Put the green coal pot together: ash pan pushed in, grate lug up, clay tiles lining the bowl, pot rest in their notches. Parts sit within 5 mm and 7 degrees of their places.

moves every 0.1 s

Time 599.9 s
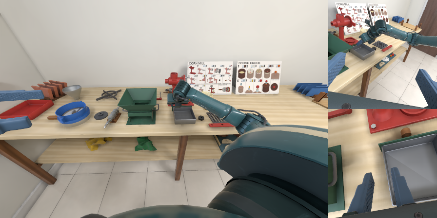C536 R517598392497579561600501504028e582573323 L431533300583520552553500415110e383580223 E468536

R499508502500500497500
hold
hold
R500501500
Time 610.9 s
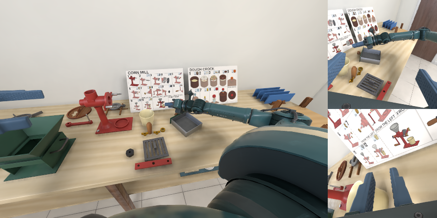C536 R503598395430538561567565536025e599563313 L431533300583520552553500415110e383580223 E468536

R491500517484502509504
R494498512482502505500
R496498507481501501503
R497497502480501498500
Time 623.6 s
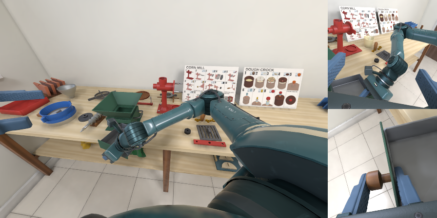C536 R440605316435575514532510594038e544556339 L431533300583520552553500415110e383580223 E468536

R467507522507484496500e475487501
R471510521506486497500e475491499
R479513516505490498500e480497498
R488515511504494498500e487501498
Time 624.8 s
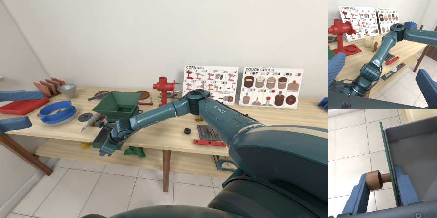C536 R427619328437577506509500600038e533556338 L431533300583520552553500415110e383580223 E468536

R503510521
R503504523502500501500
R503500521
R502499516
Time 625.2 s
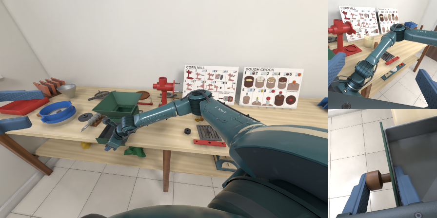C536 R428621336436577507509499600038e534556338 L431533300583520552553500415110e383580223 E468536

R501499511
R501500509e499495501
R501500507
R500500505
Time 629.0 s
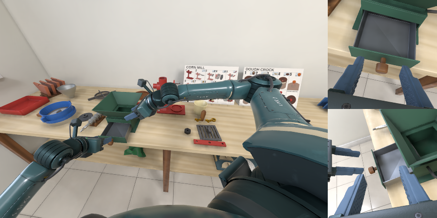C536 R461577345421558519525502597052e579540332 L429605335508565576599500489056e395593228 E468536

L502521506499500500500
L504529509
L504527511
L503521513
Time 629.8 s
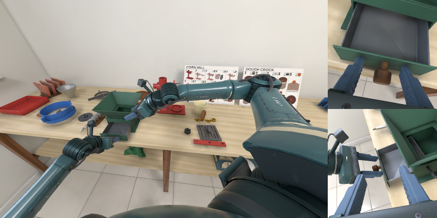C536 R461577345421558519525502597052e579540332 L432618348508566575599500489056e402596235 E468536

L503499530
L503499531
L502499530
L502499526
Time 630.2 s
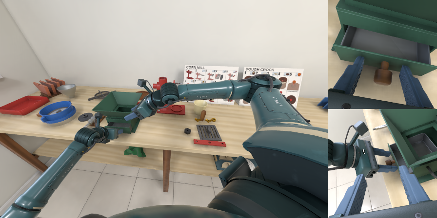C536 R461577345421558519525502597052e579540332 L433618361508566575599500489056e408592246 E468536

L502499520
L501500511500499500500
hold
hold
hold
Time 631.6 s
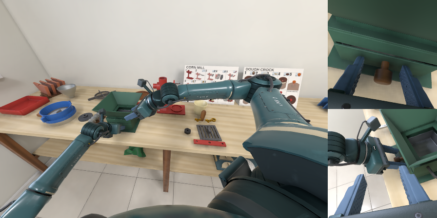C536 R461577345421558519525502597052e579540332 L434618367507566574599500490056e412589253 E468536

L500499500
hold
hold
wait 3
E504501
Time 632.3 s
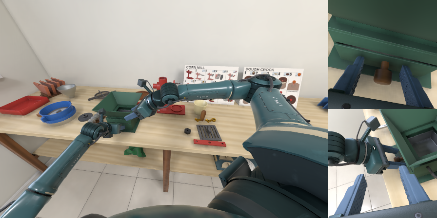C536 R461577345421558519525502597052e579540332 L434618367507566575599500490056e411589252 E468536

E523504
E552509
E576513
E582514
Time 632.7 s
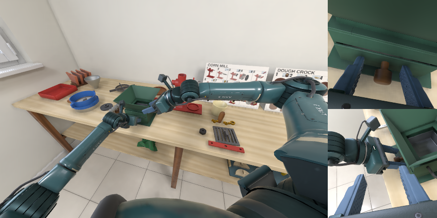C538 R485576351427558535544502590052e599540314 L464617377523566572595500470056e418588270 E480538

E565511
hold
hold
hold
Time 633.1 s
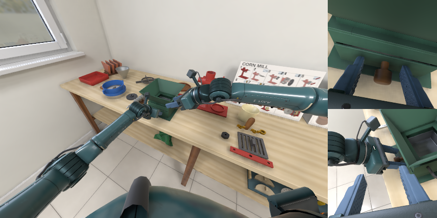C540 R507576351434558547559502580052e612539295 L490616382535566567588500453056e427587284 E490540

hold
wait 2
L500499499
L497491494
L494482489
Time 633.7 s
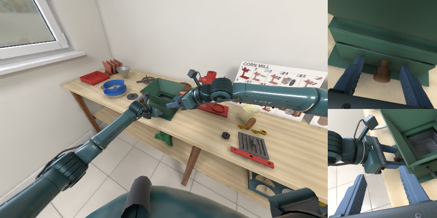C540 R507576351434558547560502580052e612539295 L490614380535566566588500453056e426588284 E490540

L492475485
L492473484
L490471484
L487470484
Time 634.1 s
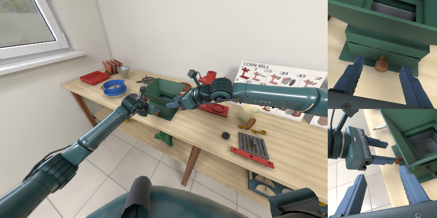C540 R507576351434558547560502580052e612539295 L487604374535566567588500453056e419587282 E490540

L478469482500500498500
L468470480500500497500
L460474478500499497500
L456477478500499497500
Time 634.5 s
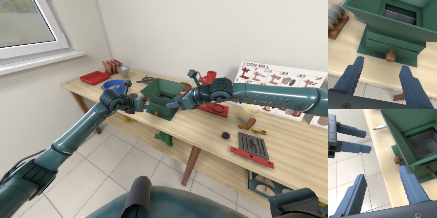C540 R507576351434558547560502580052e612539295 L474592366537565567589498454056e407585277 E490540

L453481478500499496500
L452483478
L453484477500500497500
L454484476
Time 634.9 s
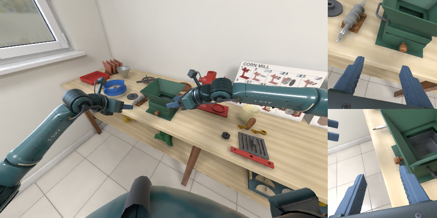C540 R507576351434558547560502580052e612539295 L455584357539563568589494455056e392583266 E490540

L454485475500500498500
L454486474500500498500
L454486473
L454486472501501499500
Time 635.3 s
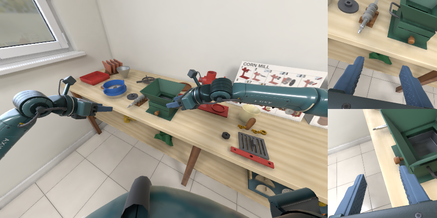C540 R507576351434558547560502580052e612539295 L433577345540561568589491455056e378577251 E490540

L455486472
L456487472
L459487474500501499500e483474457
L463489476
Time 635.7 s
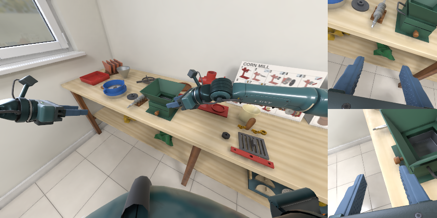C540 R507576351434558547560502580052e612539295 L415572334542560568588490454056e368566232 E490540

L470492482
L479494487501501500500
L490497493
L497499498
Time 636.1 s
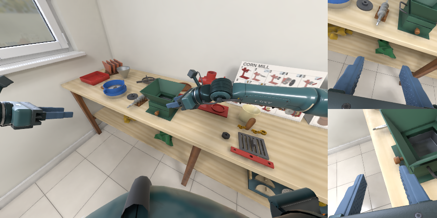C540 R507576351434558547560502580052e612539295 L407570329543559568588490453056e366558221 E490540

hold
hold
hold
B502503494
B505508484
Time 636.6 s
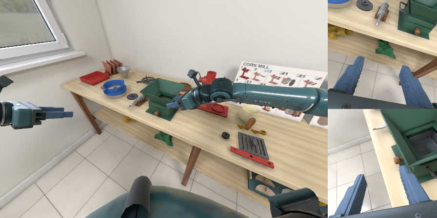C540 R507576351434558547560502580052e612539295 L407570329543559568588491453056e366558222 E490540

B510513472
L499501500 B514518462
B518523451
B521527442
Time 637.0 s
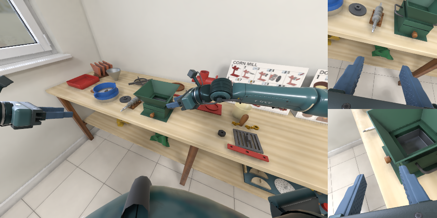C540 R507576351434558547560502580052e612539295 L407570329543559568588491453056e366558221 E490540

B523531435
B526533429
B528535425
B529535422
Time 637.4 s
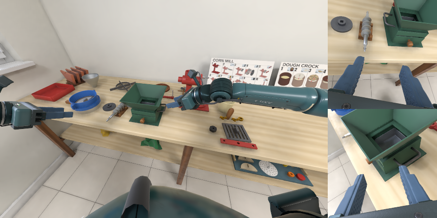C540 R508576351434558548560502580052e612539295 L407570329543559568588490453056e366558222 E490540

B529536421
B528535422
B527534426
B525532431
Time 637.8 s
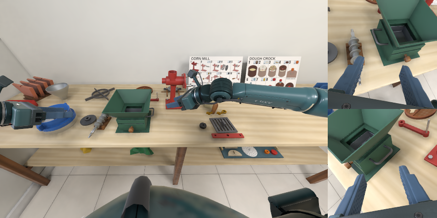C540 R508576351434558547560502580052e612539293 L407570329543559568588490453056e364558226 E490540

B523529437
B520526445
B517521454
B512517464
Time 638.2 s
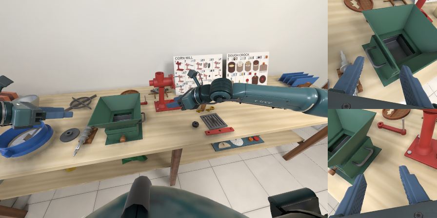C540 R508576351434558547560502580052e612539295 L407570329543559568588490453056e366558221 E490540

B508511475
B504506487
hold
hold
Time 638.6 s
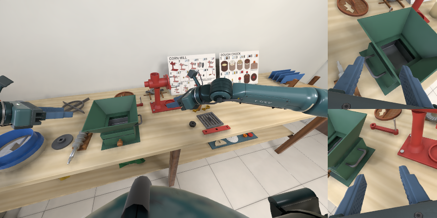C540 R507576351434558547560502580052e612539295 L407570329543559568588490453056e366558221 E490540

R502500500
R511504503499504500500
R523509507498508501496
R536513510497512501500
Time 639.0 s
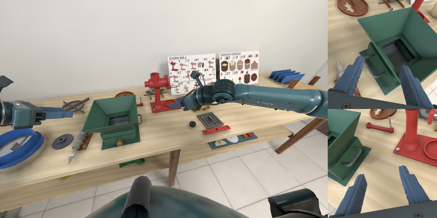C540 R512577353437559550564503577048e615540292 L407570329543559568588490453056e366558221 E490540

R545516513496515501500
R550518515496517500500
R553518517495517499495
R554516518495516496500
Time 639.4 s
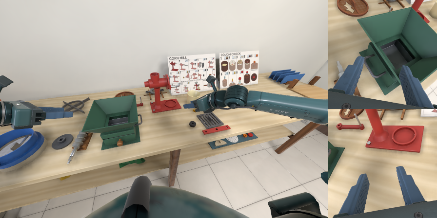C540 R532584359449562560579508560043e621542283 L407570329543559568588490453056e366558221 E490540

R554514519494515493500e508496488
R553515517492513492500e504496492
R553516516491511491500e503496496
R552518513490510491500
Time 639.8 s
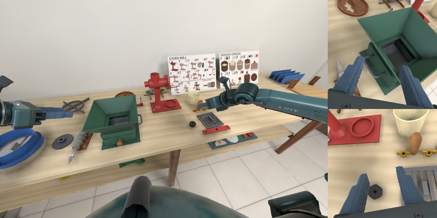C540 R554591366467573560590504543043e623541278 L407570329543559568588490453056e366558221 E490540

R548517511489510492497
R538515507491508494500
R527511505493505495500
R515506503
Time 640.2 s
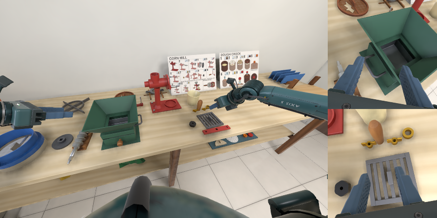C540 R571597369481583553594501533040e623541279 L407570329543559568588490453056e366558221 E490540

R505501501499501499500
hold
hold
R500510499500501500500
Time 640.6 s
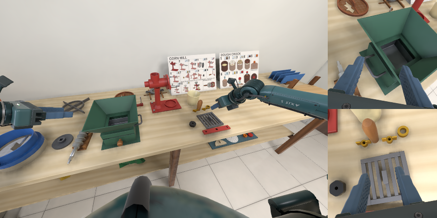C540 R572597369482583552595500532040e623541279 L407570329543559568588490453056e366558221 E490540

R499522498499501500500
R498532499499501499500
R498534503
R498535505
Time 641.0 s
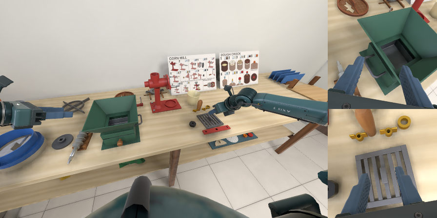C540 R571609369483584552595500531040e622543281 L407570329543559568588490453056e366558221 E490540

R498533505
R498526504
R499518503e495501508
R500509502e497498505
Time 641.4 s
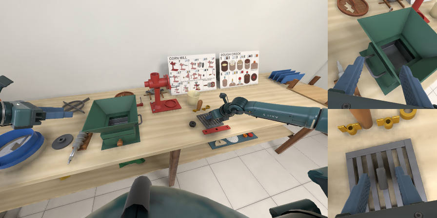C540 R571620371483584552595500531040e619546285 L407570329543559568588490453056e366558221 E490540

Re498500503
hold
hold
hold
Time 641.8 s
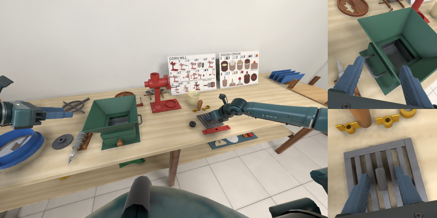C540 R571621371484584552595500531040e619546285 L407570329543559568588490453056e366558221 E490540

R500499500500500500460
hold
R500500500
hold
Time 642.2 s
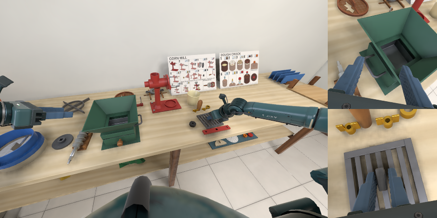C540 R571621371484584552595500531015e619546285 L407570329543559568588490453056e366558221 E490540

hold
hold
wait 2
R500495500
R500485500
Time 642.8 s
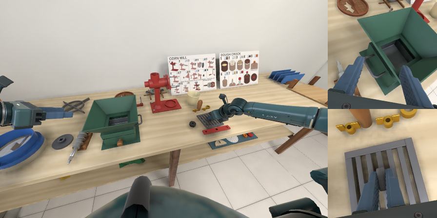C540 R571620371483584552595500531012e619546285 L407570329543559568588490453056e366558221 E490540

R495471500502500500500
R486459498504500502500
R474456494507500503500
R460459491511500504500
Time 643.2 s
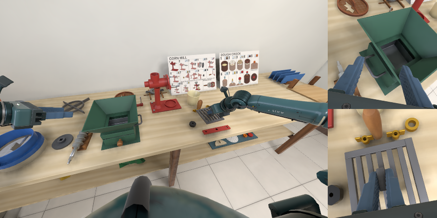C540 R565607370482581556595500531012e621543283 L407570329543559568588490453056e366558221 E490540

R451465490513500505500
R447469489514499505500
R447471489513499505500e490502515
R446472489512499505500e485502521
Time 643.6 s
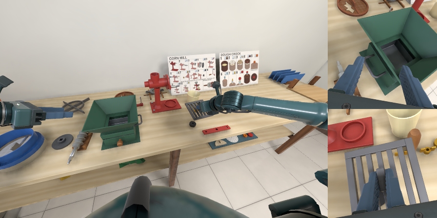C540 R545594366477568570595500531012e619544286 L407570329543559568588490453056e366558221 E490540

R447473490510500504500e479501527
R446473491507500503500e473500532
R446472493505500502500e467498535
R446473494503501502500e462496536
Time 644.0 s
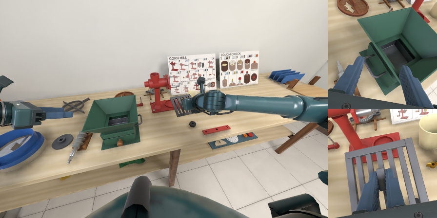C540 R525584363475560576595501530012e608544299 L407570329543559568588490453056e366558221 E490540

R447474494501501501500e457492535
R447475495498501500500e450488534
R446477496496501499500e446486530
R445480495495501499500e442488526
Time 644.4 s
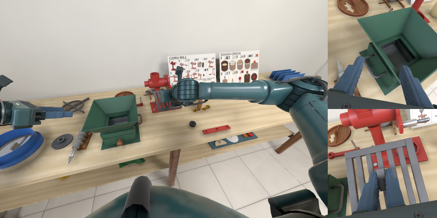C540 R500573361477561576596501528012e588539313 L407570329543559568588490453056e366558221 E490540

R444484494495501499500e440489521
R444488493494501499500e439489516 Le500502500
R443492492493501498500e438489510
R443496491492501498500
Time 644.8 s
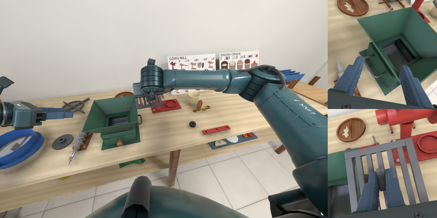C540 R477568358480569570597501526012e563535320 L407570329543559568588490453056e366558221 E490540

R443500490491501498500
R444505489491501497500
R445509489491500497500
R448511489492500497500
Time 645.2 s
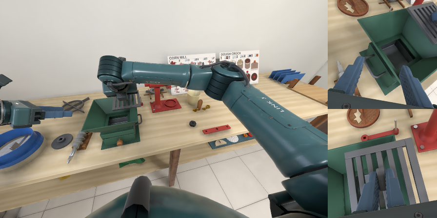C540 R453570354485579560597500525012e537534319 L407569329543559568588490453056e366558221 E490540

R459514491493501498500
R472516494496501499500
R486514498498500500500
hold
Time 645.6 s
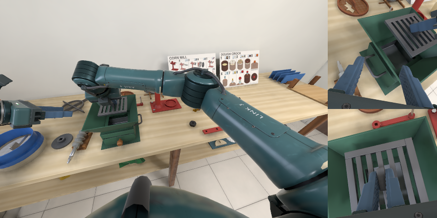C540 R440576351487583554597500523012e522536314 L407569329543559568588490453056e366558222 E490540

hold
R501498500
hold
hold
R499508498
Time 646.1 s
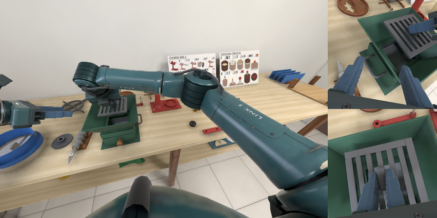C540 R440577352487583553597500524012e522536314 L407569329543559568588490453056e366558221 E490540

R498518496500499500500
R497526495
R498526496500499500500
R500526497
